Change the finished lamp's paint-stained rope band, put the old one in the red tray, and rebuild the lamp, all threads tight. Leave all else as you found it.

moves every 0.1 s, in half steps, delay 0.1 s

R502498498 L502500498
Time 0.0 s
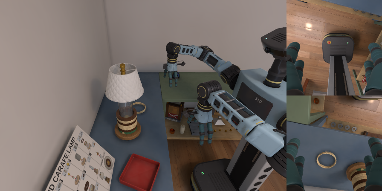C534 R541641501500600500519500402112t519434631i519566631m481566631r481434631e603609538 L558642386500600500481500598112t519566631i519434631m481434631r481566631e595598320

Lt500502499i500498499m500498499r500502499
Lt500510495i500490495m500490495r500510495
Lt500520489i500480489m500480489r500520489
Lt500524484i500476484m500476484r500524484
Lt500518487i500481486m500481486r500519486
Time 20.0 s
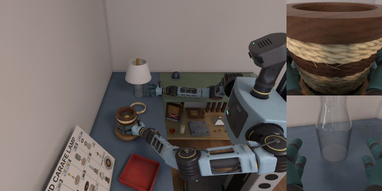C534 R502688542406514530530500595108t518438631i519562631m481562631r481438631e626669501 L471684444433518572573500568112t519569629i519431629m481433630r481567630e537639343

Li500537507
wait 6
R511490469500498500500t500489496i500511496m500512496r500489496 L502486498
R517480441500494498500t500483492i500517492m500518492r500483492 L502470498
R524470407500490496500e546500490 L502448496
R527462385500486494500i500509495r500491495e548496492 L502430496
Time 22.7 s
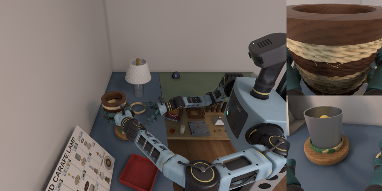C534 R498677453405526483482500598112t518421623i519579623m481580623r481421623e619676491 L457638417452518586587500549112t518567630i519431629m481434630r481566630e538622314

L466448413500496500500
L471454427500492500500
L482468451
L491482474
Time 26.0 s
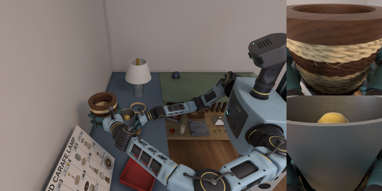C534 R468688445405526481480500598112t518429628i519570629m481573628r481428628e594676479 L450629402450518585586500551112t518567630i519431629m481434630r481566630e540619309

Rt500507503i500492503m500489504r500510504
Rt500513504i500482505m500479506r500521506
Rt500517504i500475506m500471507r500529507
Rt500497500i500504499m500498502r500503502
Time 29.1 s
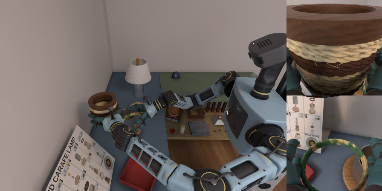C534 R483652412414545477474500597112t518432630i519568630m481570630r481430629e576668470 L450629402450518585586500551112t518567630i519431629m481434630r481566630e540619309

R536542364507494474500r500518506e468486409
R530554368507494474500e474484409
R524564373509494474500m500483505r500519506e478482407
R516574377507494474500m500482505e484482409
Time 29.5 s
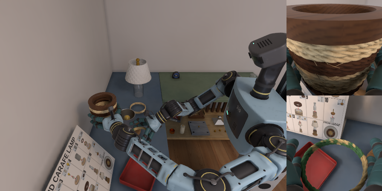C534 R487660390422558477472500596112t518432630i519568630m481570630r481430629e571666455 L450629401450518584586500551112t518567630i519431629m481434630r481566630e540619309

R511582383507496476500r500519506e488480412
R507584400507496478500r500520506
R505580424505498482500m500481506
R502562450503498488500
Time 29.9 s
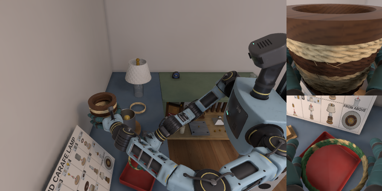C534 R488672374430568478470499595112t518432630i519568630m481570629r481431630e570664444 L450629401450518585586500551112t518567630i519431629m481434630r481566630e540619309

R503538474
Rr500520506
Rm500480507
R502500502m500479507r500521506
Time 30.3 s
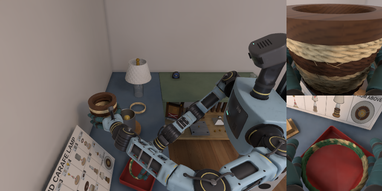C534 R488679369433571479470499595112t518432630i519568630m481570629r481431630e570663439 L450629401450518585586500551112t518567630i519431629m481434630r481566630e540619309

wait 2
Rm500478507r500521506
Rm500477507
R502498504r500522506
hold
Rm500476507
hold
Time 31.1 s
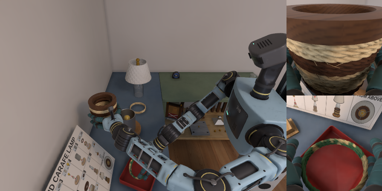C534 R488679369433571479469500595112t518432630i519568630m481570629r481431630e570663439 L450629401450518585586500551112t518567630i519431629m481434630r481566630e540619309

hold
R500516502m500475507r500523506
R496536502
R496554502500502500500m500474507
R498560502
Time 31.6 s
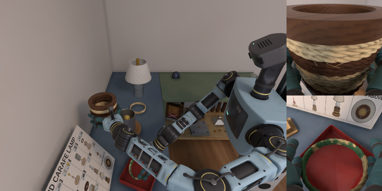C534 R488681370433571479470500595112t518432630i519568630m481570629r481431630e571663439 L450629401450518585586500551112t518567630i519431629m481434630r481566630e540619309

R502562500
R504558502r500524506
R504550502m500474507r500524507
R504540502e504504504
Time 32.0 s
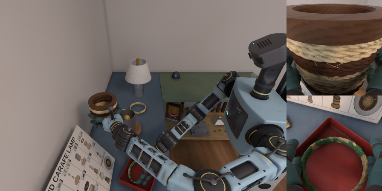C534 R487691369433571479470500595112t518432630i519568630m481569630r481431629e573666439 L450629401450518585586500551112t518567630i519431629m481434630r481566630e540619309

R502524502m500473507r500525507 Lt501478505m499535505r499465505
Rt500492496i500508496m500483504r500515504
R502502502t500489493i500511493m500490501r500508501
Rm500493500r500507500
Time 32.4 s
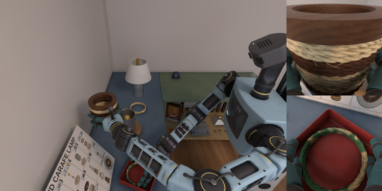C534 R487696369433571479470500595112t518428628i519571628m481567630r481432629e574666439 L450629401450518585586500551112t519567629i519431629m481434630r481566630e540619309

Rm500495499r500505500
Rm500498499r500503500
Rm500500499r500501500
Rm500502499r500499499
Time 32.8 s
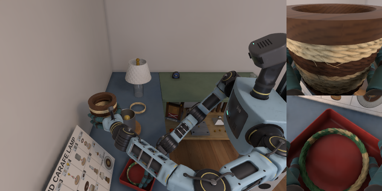C534 R487696369433571479470500595112t518421623i519579623m481569627r481431627e574666439 L450629401450518585586500551112t519567629i519431629m481434630r481566630e540619309

Rm500503499r500497499
Rm500505499r500496499
Rm500507497r500494497
Rm500507497r500494497
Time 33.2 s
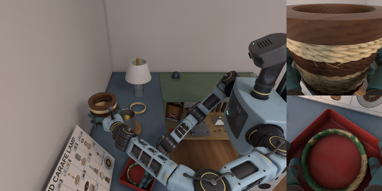C534 R487696369433571479470500595112t518421623i519579623m481574625r481426625e574666439 L450629401450518585586500551112t519567629i519431629m481434630r481566630e540619309

Rr500495498
Rm500503499
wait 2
R502470502
R502442502t500499500i500501500m500501499r500499499
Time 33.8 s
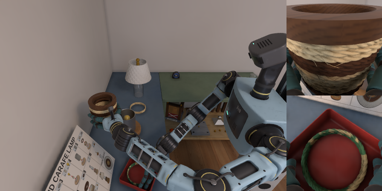C534 R487696369433571479470500595112t518421623i519579623m481579623r481421623e574666439 L450629401450518585586500551112t519567629i519431629m481434630r481566630e540619309

R502422504
R504420510m500501500
R514430533500502502500
R521442563498504502500e500512548
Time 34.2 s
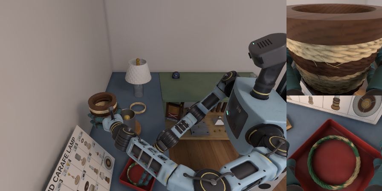C534 R487686370433571479470500595112t518420623i519580623m481580622r481421623e572665439 L450629401450518585586500551112t519567629i519431629m481434630r481566630e540619309

R528454597498506504500e511526576
R534464621498508504500e522532591
R536472634498510506500e533536599
R534476641498512508500e541532600
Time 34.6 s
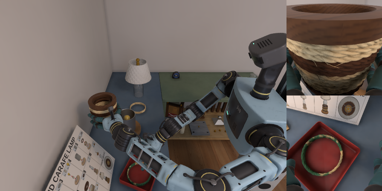C534 R492677385430569480473500596112t518420623i519580623m481580623r481420622e575670454 L450629401450518585586500551112t519567629i519431629m481434630r481566630e540619309

R533480643500512510500e549528602
R529484645500512510500e555522602
R527488647499514512500e561516601
R525492649499514512500e567510601
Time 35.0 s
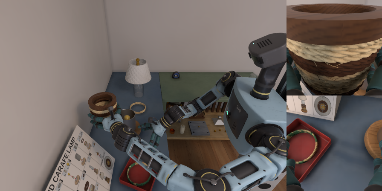C534 R496674405426565483478500598112t518420623i519580623m481580623r481420622e581673466 L450629401450518585586500551112t519567629i519431629m481434630r481566630e540619309

R523494649499514514500e573504599
R519496649499514514500e579496597
R517498647499516516500e582488592
R513500648501516516500e586480588 Lt499478506
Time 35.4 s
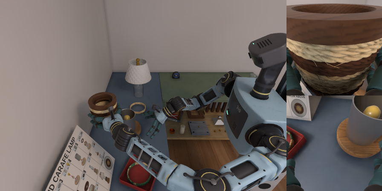C534 R499673432420559488486501599112t518420623i519580623m481580623r481420622e596674486 L451629402450518585586500551112t519567629i519431629m481434630r481566630e540619309

R511504648501516518500e588474582
R507506648501516520500e587470574
R505508646501518520500e585468564
R503508646501518522500e580466552
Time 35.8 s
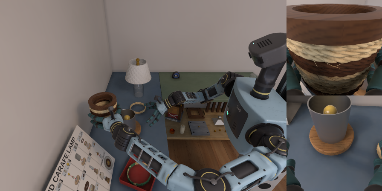C534 R501674453415552494494500600112t518420623i519580623m481580623r481420622e607671496 L451629402450518585586500551112t518567629i519431629m481434630r481566630e540619309

R499510644501518522500e574470539
R495514644501518524500e565478525
R491516643503518526500e553488512
R488520639503520526500e540500498
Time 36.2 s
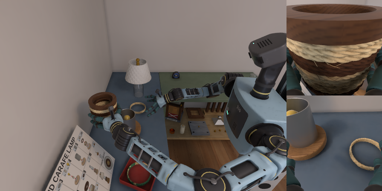C534 R500675476409541502503501600112t518420623i519580623m481580623r481420622e620666504 L451629402450518585586500551112t518567629i519431629m481434630r481566630e540619309

R488518623503518524500e525512487
R489518601503516520500e513520479
R493512564
R497506532502506508500
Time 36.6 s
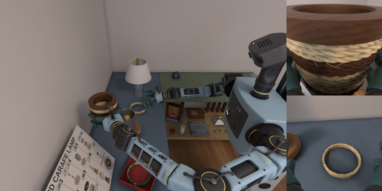C534 R497678497405529511512500599112t518420623i519580623m481580623r481420622e625666504 L451629402450518584586500551112t518567629i519431629m481434630r481566630e540619309

hold
R502500502
hold
hold
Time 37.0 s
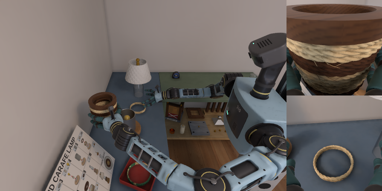C534 R497679501404526514514500599112t518420623i519580623m481580623r481420622e626667502 L451629402450518584586500551112t518567629i519431629m481434630r481566630e540619309

R488516501
R472536499500502500500
R456558502
R448572500
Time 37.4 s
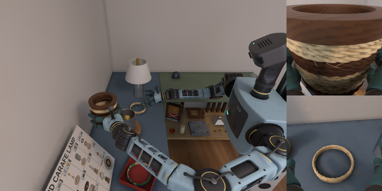C534 R494682502404526515515500599112t518420623i519580623m481580623r481420622e622670500 L451629402449518584586500551112t518567629i519431629m481434630r481566630e540619309

R450572502
R456564502
R468548501
R478534499
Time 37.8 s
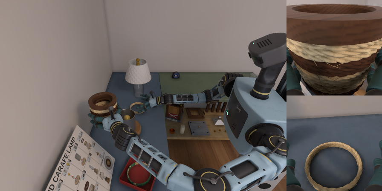C534 R486694503405526515515500599112t518420623i519580623m481580623r481420622e615674494 L450629402449518584586500551112t518567629i519431629m481434630r481566630e540619309

hold
R496508498
R500502500
Rt500507505i500493505m500492505r500505504
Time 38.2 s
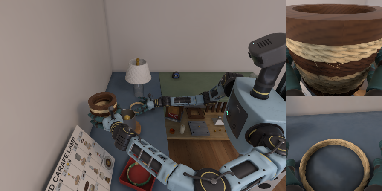C534 R484697502405526515515500599112t518420623i519580623m481580623r481420622e613675492 L451629402450518584586500551112t518567629i519431629m481434630r481566630e540619309

Rt500512507i500488507r500511507
Rt500507504i500494504m500493504r500511507
Rt500506503i500494503m500494503r500505503
Rt500501501i500498501m500497502
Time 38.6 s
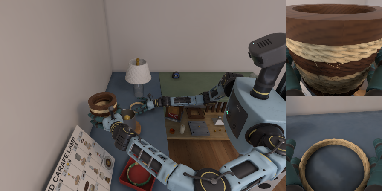C534 R483697502405526515515500599112t518430628i519572628m481573627r481429628e613675492 L451629402450518584586500551112t518567629i519431629m481434630r481566630e540619309

Rt500506502i500490503m500489504r500509503
Rt500512504i500481506m500479507r500520506
Rt500516504i500474506m500472507r500527507
Rt500496499i500506499m500497502r500502502
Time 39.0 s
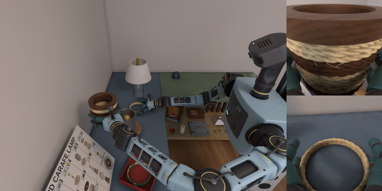C534 R483697503405526515515500599110t518436631i519562631m481570628r481430628e613675492 L451629402450518584586500551112t518567629i519431629m481434630r481566630e540619309

Rr500502502
Rm500497502
Rm500495503r500506503
Ri500502499m500494503
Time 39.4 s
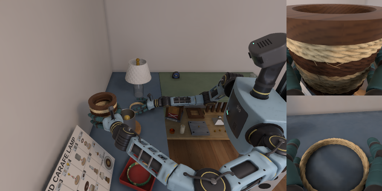C534 R483697503405526515515500599112t518433630i519567631m481571628r481428628e613675493 L451629402450518584586500551112t518567629i519431629m481434630r481566630e540619309

Rm500493503r500507503
Rr500508504
Rm500492504r500509504
Rm500491504r500510504
R502500498
Rm500490504r500511504
Rm500489504r500511504
Rm500488504r500511504
Rr500512504
Rm500487505
Rr500512504
R502484498m500486505r500512504
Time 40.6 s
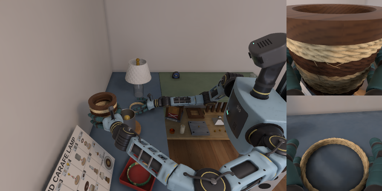C534 R483697502405526515515500599112t518432630i519568630m481571629r481430629e613675492 L451629402450518584586500551112t518567629i519431629m481434630r481566630e540619309

R502458498r500513505e499484524
R502426492m500485505
R505400478500498502500r500514505
R508386462500496500500m500485505r500515505
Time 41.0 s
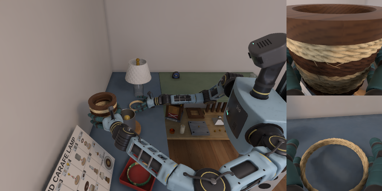C534 R483690502405526515515500599112t518432630i519568630m481570629r481429629e613673495 L450629402450518585586500551112t518567629i519431629m481434630r481566630e540619309

R510380448500494500500
R509380436500492500500r500516506e483470531
R507382426500490500500m500485506e473472523
R502388416500490500500m500484506r500517506e463478516
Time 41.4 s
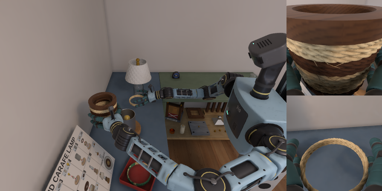C534 R485669492404526512512500599112t518432630i519568630m481570629r481430629e612668502 L451629402450518585586500551112t518567629i519431629m481434630r481566630e540619309

R498396408500488500500e452484504
R491406398500486502500m500483506r500518506e442490493
R485416391500482502500
R477432385500480500500m500482506r500519506
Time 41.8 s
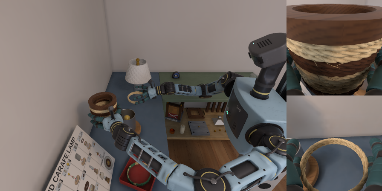C534 R483654476404526505505500600112t518432630i519568630m481570629r481430629e603666501 L451629402450518584586500551112t518567629i519431629m481434630r481566630e540619309

R466452379500478500500
R458476378500476500500r500520506e424500455
R448500380500474500500m500481506e430500451
R449520394500476502500r500520506e442500455 Lt501478506i499536507m499535506r499466506
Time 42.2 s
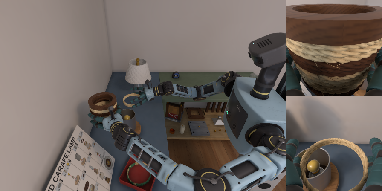C534 R477649457404526493493500600112t518432630i519568630m481570629r481430629e591666494 L450629402449518584586500551112t518567629i519431629m481434630r481566630e540619309

R452532414498478502500r500520506
R465532442498484502500m500480506r500521506
R481524469 Li499536506m499535505r499465505
R493512486500496500500m500479506
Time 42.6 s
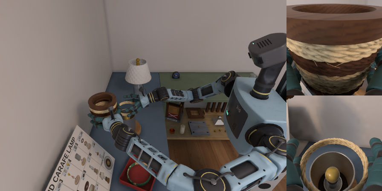C534 R470653446405526485484500599112t518432630i519568630m481570629r481430629e586666489 L450629402449518584586500551112t519567629i519431629m481434630r481566630e540619309

Rr500522507
R502500500
Rm500479506
R502500502m500479506r500523507
R502512502r500524507
R500524502m500478507
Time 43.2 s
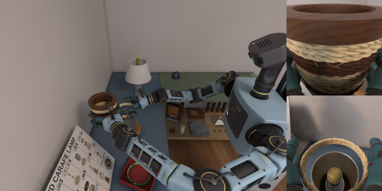C534 R469654445405526484483500599112t518432630i519568630m481569629r481430629e585666488 L450629402450518584586500551112t519567629i519432629m481434630r481565630e540619309

R500534500
R500538500r500525507
R502540500
R504542500m500477507r500526507
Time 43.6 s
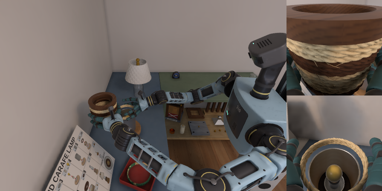C534 R469660445405526484483500599112t518432630i519568630m481570630r481430629e587668487 L450629402450518584586500551112t519567629i519432629m481434630r481565630e540619309

R504552500
R504564500m500476507r500526507
R502578500e517518487
R502590500r500527507
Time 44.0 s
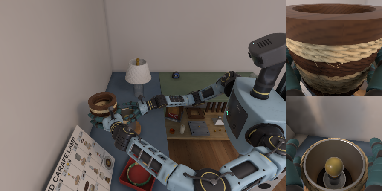C534 R469668445405526484483500599112t518432630i519568630m481570629r481431629e590671485 L451629402450518585586500551112t519567629i519432629m481434630r481565630e540619309

R504592500m500475507
R504588500
R504572500
R504554500m500474507r500528507
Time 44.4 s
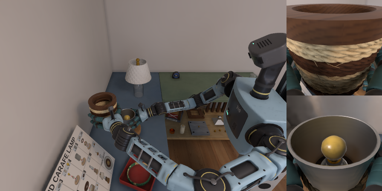C534 R469683445405526484483500599112t518432630i519568630m481570629r481431629e593675482 L450629402450518584586500551112t519567629i519432629m481434630r481565630e540619309

R504532500
Rt500494496i500506496m500480504r500521505
Rt500488492i500512492m500488501r500513502
Rm500490500r500511501
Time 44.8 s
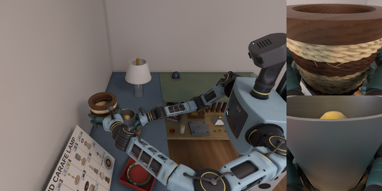C534 R469688445405526484483500599112t518429628i519570629m481570629r481431629e594676480 L450629402450518584586500551112t519567629i519432629m481434630r481565630e540619309

Rm500492501r500508501
Rt500498499m500495501r500505501
Rm500497501r500503501
Rm500499501r500501500
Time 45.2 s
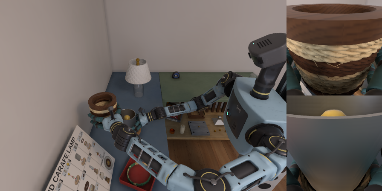C534 R469689445405526484483500599112t518420622i519579623m481570626r481431627e594676480 L450629402450518585586500551112t519567629i519432629m481434630r481565630e540619309

Rm500500501r500499499
Rm500502500r500497499
Rm500503499r500496499
Rm500504498r500495498
Rm500506497r500494497
